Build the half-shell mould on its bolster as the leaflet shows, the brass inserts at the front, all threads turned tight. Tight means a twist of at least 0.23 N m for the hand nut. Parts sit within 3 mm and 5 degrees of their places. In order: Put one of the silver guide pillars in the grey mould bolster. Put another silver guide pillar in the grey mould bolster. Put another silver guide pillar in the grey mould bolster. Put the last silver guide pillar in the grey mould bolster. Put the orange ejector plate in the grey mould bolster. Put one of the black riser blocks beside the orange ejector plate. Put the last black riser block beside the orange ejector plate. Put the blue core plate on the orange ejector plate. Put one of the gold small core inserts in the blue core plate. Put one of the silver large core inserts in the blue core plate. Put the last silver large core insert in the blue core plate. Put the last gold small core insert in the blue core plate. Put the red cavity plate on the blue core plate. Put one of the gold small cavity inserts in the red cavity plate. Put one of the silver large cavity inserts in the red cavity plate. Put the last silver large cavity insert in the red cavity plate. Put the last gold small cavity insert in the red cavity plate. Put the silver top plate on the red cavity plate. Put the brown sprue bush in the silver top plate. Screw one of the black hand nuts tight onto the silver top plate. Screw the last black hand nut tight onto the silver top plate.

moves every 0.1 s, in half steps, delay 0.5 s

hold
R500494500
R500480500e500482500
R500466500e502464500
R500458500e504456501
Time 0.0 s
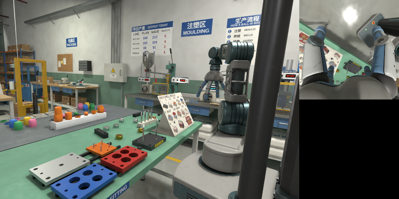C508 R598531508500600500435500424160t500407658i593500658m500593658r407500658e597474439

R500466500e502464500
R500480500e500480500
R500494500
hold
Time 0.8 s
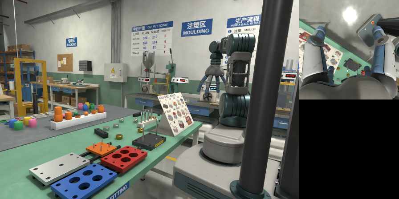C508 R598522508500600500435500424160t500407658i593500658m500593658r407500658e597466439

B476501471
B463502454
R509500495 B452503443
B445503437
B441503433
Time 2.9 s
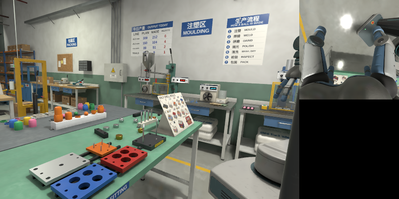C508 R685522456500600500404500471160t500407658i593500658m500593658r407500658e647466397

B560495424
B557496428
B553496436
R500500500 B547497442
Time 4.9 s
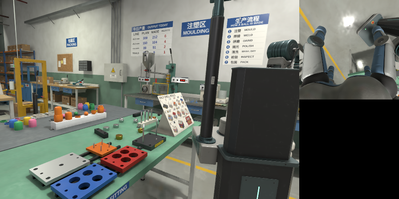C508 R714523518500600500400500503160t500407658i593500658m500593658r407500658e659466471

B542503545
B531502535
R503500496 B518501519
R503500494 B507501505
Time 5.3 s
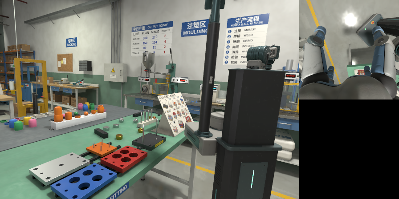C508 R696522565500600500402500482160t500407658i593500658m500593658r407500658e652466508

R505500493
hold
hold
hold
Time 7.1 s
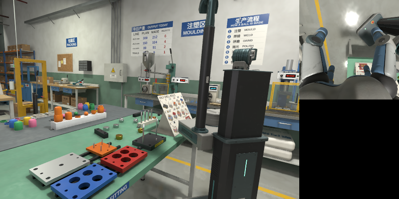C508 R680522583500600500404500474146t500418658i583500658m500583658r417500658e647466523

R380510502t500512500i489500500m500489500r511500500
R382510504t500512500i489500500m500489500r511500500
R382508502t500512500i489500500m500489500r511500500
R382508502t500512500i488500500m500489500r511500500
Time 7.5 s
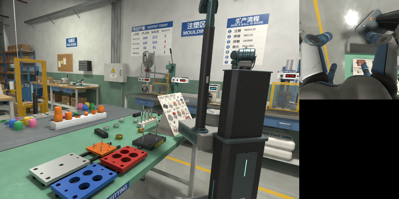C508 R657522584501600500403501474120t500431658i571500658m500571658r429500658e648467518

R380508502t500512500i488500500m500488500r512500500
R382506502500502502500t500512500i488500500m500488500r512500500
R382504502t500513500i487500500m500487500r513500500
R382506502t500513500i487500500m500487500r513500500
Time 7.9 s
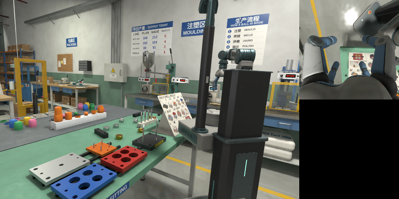C508 R636523584501600500403501475096t500444658i559500658m500560658r441500658e644468519

R383506500t500513500i487500500m500487500r513500500
R385504500t500508500i487500500m500487500r513500500
R385504498t500506500i488500500m500487500r513500500
R383504496t500504499i495500498m500495498r505500498
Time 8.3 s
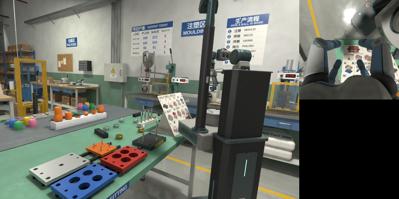C508 R612524585501600500403501476068t500459658i545500658m500546658r454500658e639468525

R384504492502502502500t500512496i486500494m500486494r514500494
R384502490t500504499i494500498m500494498r506500498
R385502486t500507497i487500495m500487495r513500495
R385502486t500495502i504500503m500503503r496500503
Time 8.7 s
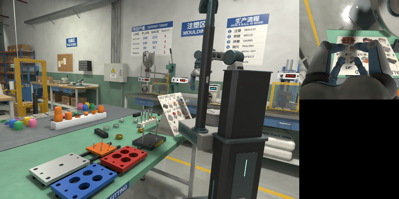C508 R585525585501600499403501476036t500474658i528500658m500529658r471500658e631469534

R385504484t500495502m500505503r495500503
R386502480
R386502478500500500500e415508523
R384502478e408514520
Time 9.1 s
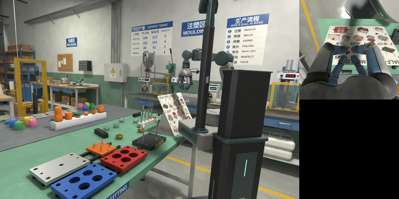C508 R564526583500600500403500476019t500481656i519500655m500520655r480500655e619470544

R384502476
R386504478
R390514479500502502500
R394524480
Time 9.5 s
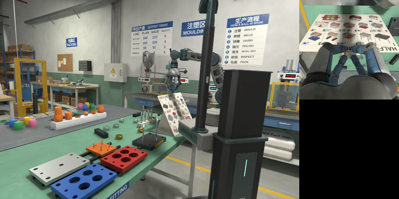C508 R540527580500600500403500477026t500477657i523500657m500523657r477500657e602471552

R402540481
R409554484
R425570486
R439582489e453496501
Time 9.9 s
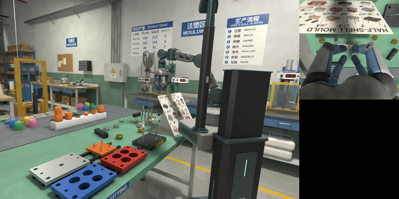C508 R513528575501600500403501477027t500477657i523500657m500523657r477500657e581476555

R459590492e469492501
R471592491e476508500
R486590496e484522502
R494586499e490524502
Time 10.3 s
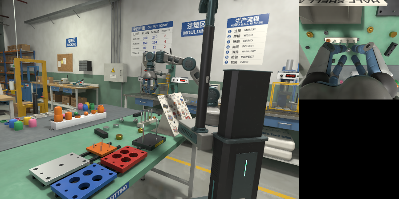C508 R494539572501600500402501478027t500477657i523500657m500523657r477500657e563483556

R498568502
R500544500
R502518500
R500506500
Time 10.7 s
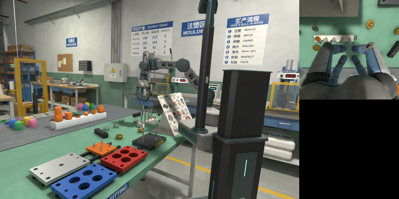C508 R487557570501600500403500478027t500477657i523500657m500523657r477500657e557484557

hold
hold
hold
R500512500
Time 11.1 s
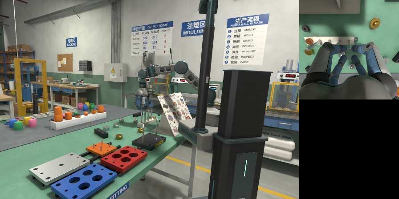C508 R487568570500600500403500478027t500477657i523500657m500523657r477500657e556487557

R500528500
R500552500502500500500
R500568500
R500560500
R500542500
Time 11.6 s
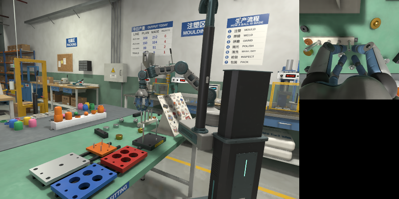C508 R486569570500600500403500478027t500477657i523500657m500523657r477500657e556487557

R498520500500500500500
hold
hold
hold
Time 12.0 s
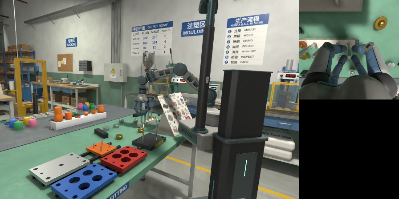C508 R486581570500600501403500478027t500477657i523500657m500523657r477500657e553491557

Rt500506500i494500500m500495500r505500500
Rt500504499i497500499m500496499r503500499
Rt500509496i487500494m500487494r513500494
Rt500505500i495500500m500496500r504500500
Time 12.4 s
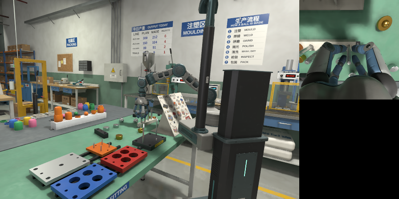C508 R486583570500600501403500478027t500477657i523500657m500523657r477500657e552492557

Rt500502501i498500501
Rt500498501i501500501m500501501r499500501
Rt500506495i487500492m500488493r512500493
Rt500518490i473500484m500473484r527500484
R502498500t500520489i471500481m500471481r529500481
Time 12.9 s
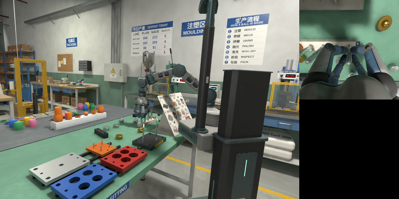C508 R486583570500600501403500478011t500485655i515500655m500515655r485500655e552492557

R502486500i473500483m500473483r527500483
R500472498t500517490i473500482r527500482
R498452498
R499438492
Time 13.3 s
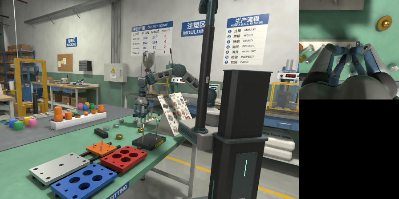C508 R486583570500600501403500478008t500486655i513500655m500513655r486500655e552492557

R494450471
R489474442
R483494412
R484498396e490500458
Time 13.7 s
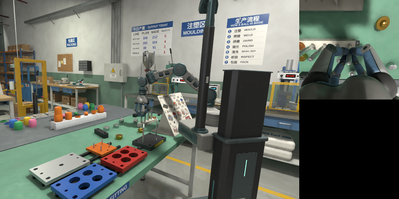C508 R486576570500600501403500478007t500487655i513500655m500513655r487500655e553490557

R491500389e493502456
R499500389
R501500389
R503500389
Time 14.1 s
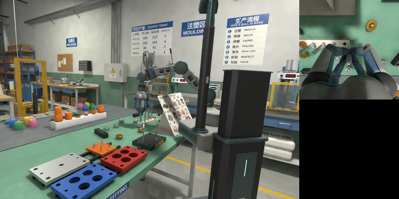C508 R484571557500600501403500478007t500487655i513500655m500513655r487500655e553487552

R505502387
R505502387
R505500387
R505500389e489508454
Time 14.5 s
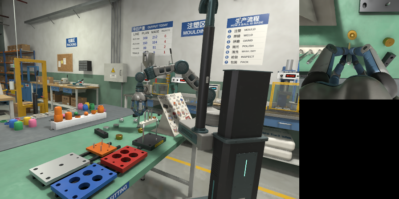C508 R483572536500600501402500478007t500487655i513500655m500513655r487500655e552486542

R505500389e485514451
R505500391
R502500397
R504504410
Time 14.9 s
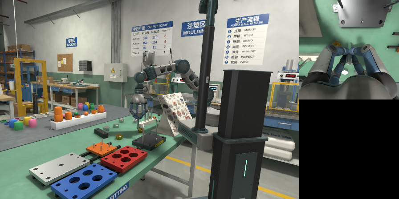C508 R484572513500600501402500478007t500487655i513500655m500513655r487500655e550486533

R503506440
R501508468
R500506488
hold
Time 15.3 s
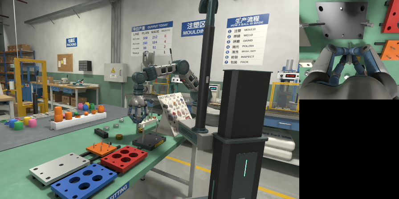C508 R484572490500600501403501478007t500487655i513500655m500513655r487500655e546488522

hold
hold
hold
R502510502
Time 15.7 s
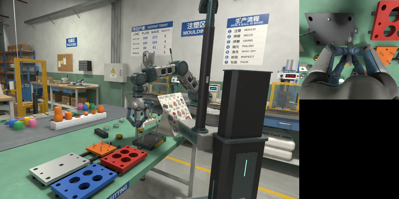C508 R485574481500600501402500478007t500487655i513500655m500513655r487500655e544490518

R502520502498500500500
R502524500
R500520500
hold
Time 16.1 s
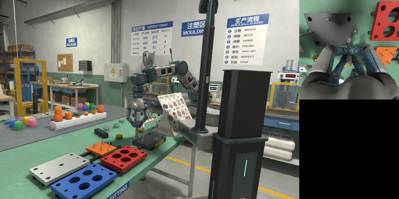C508 R485574481500600501402500478007t500487655i513500655m500513655r487500655e544490518

hold
hold
R500506500
R500514500
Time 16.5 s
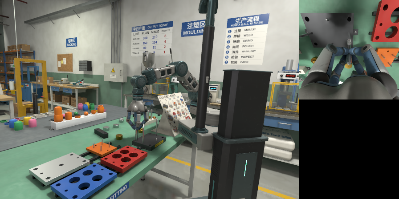C508 R485578481500600500403500478007t500487655i513500655m500513655r487500655e543491518

R500520500
R500516502
R500510500
hold
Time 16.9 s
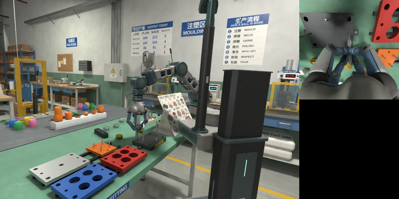C508 R485580481500600500403500478007t500487655i513500655m500513655r487500655e543492518

hold
Rt500509496i486500492m500486492r515500492
R502504502t500500501i500500499m500501500r499500500
Rt500498500i502500500m500502500r498500500
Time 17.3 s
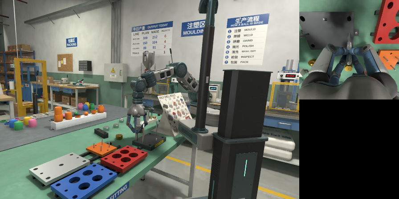C508 R485582481500600500403500478007t500487655i513500655m500513655r487500655e542493517

Rt500496500i504500500m500504500r496500500
Rt500496499i504500500m500503500r496500500
R500500500
Rt500498500i502500500m500502500
Rt500497501i503500501m500504501r497500501
R500492500t500497501i504500501m500504501r497500501
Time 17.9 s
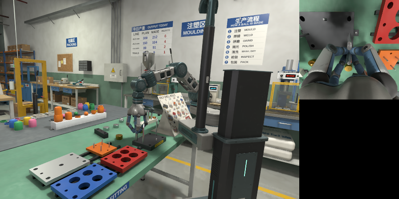C508 R485583482500600500403500478013t500484656i516500656m500516656r484500656e542493517

R500480500t500497501m500504501r496500501
R500460500t500498501i503500501m500503501r497500501
R500436500t500498501
R500418502i501500501
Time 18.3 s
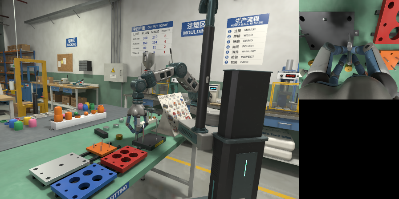C508 R485583482500600500403500478021t500480656i520500656m500520656r480500656e542493517

R501410506e511476510
R501412522e512480516
R500416542
R498434568
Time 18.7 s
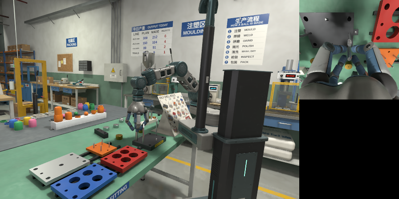C508 R485575482500600500402500478026t500477657i523500657m500523657r477500657e544490518

R496460588
R496488603
R497508609
R497518611
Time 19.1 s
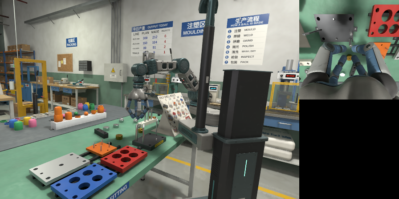C508 R485555488500600500402500478027t500477657i523500657m500523657r477500657e547484522

R495522611
R495522611502500500500
R497524611
R501524611e510510542
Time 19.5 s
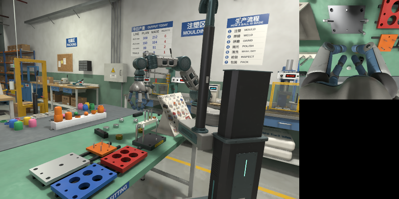C508 R484553509500600500403500478027t500477657i523500657m500523657r477500657e551481532

R505522610e512512542
R509522611e510514542
R513522609
R519524610
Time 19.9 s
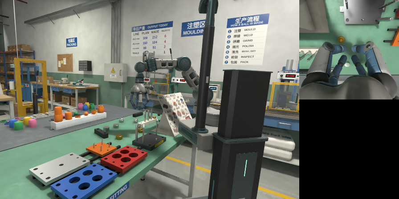C508 R483558532500600500403500478027t500477657i523500657m500523657r477500657e554481540

R524522607
R527522603
R528520593
R523516574
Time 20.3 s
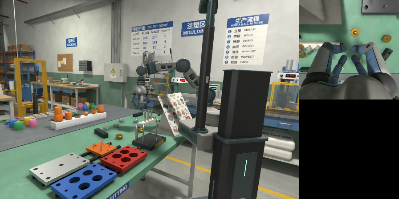C508 R485562552500600500403500478027t500477657i523500657m500523657r477500657e556484549

R518510551
R510506526
R504502511
hold
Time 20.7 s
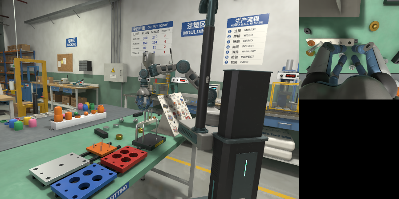C508 R491566574500600500403500478027t500477657i523500657m500523657r477500657e559485558

hold
hold
hold
R500514498
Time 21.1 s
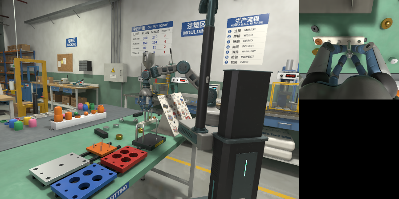C508 R493568581500600500403500478027t500477657i523500657m500523657r477500657e560486561

R500530498
R498552500
R498566500
R500560500
R500542500
R500520500
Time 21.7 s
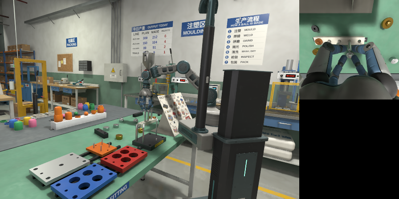C508 R493570581500600500403500478027t500477657i523500657m500523657r477500657e560487561

Re502510500
hold
hold
hold
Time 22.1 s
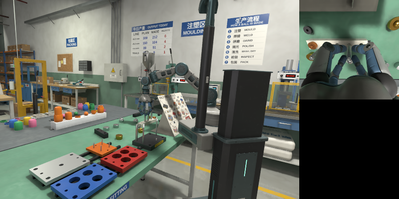C508 R493582581500600500403500478027t500477657i523500657m500523657r477500657e557490562

Rt500511500i489500500m500489500r511500500
Rt500504498i492500497m500493497r507500497
Rt500503500i496500500m500497500r503500500
Rt500504500i495500500m500496500r504500500
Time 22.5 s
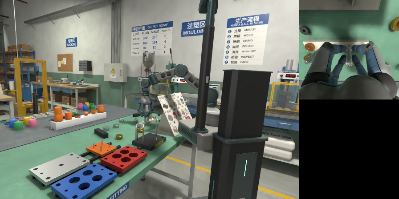C508 R493583581500600500403500478027t500477657i523500657m500523657r477500657e557492562

Rt500502501i498500501m500499501r502500501
Rt500504501i496500501m500497501r503500501
Rt500503498i495500497m500496498r504500498
Rt500511494i483500490m500484491r516500491
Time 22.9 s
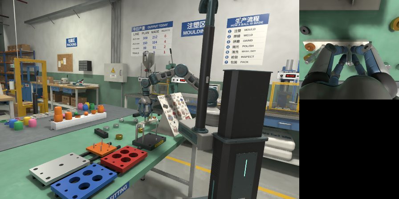C508 R493583581500600500403500478014t500483656i516500656m500516656r484500656e557492562

Rt500518489i473500482m500474483r527500483
Ri473500482m500474483r527500483
R500492500t500518489i471500481m500473482r528500481
R500480500i471500480m500472481r528500480
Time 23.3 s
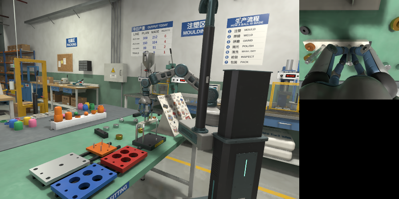C508 R493583581500600500403500478011t500485658i515500658m500515657r485500658e557492562

R500458500t500518489r529500480
R500436500
R500420490
R496416471
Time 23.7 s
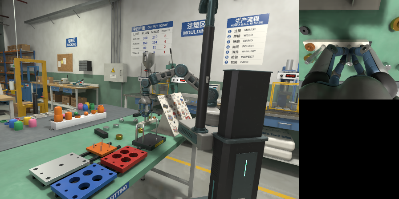C508 R493582581500600500403500478007t500487656i513500657m500513656r486500656e557491562

R489430442
R483458414
R482484396
R482496392
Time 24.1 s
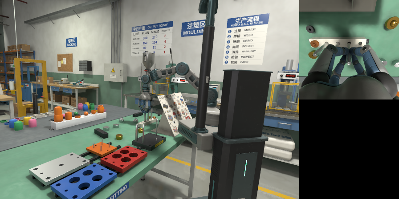C508 R493569580500600500402500478007t500487656i513500657m500513656r486500656e560487561

R483500390
R487500389e490502460
R493500388e492502458
R503500387e494498459
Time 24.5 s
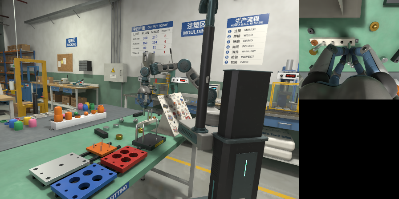C508 R489561562500600501403500478007t500487656i513500657m500513656r486500656e560483554

R509500388e500494460
R515500389e504496460
R521498390e506494460
R529500391e508496461
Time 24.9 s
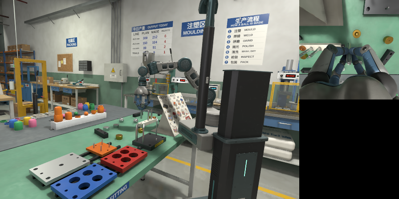C508 R487561538500600501402500478007t500487656i513500657m500513656r486500656e557482545

R533502392
R535500394
R535498394
R535500394
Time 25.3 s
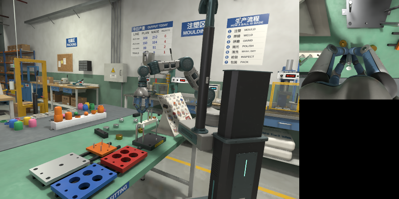C508 R490562518500600501402500478007t500487656i513500657m500513656r486500656e558481536

R535502394
R535506394
R530522408
R523546433
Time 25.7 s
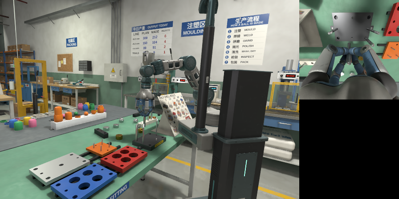C508 R496562496500600501402500478007t500487656i513500657m500513656r486500656e559480528

R514556462
R506546485e494520485
R501526496e501514496
R500510500
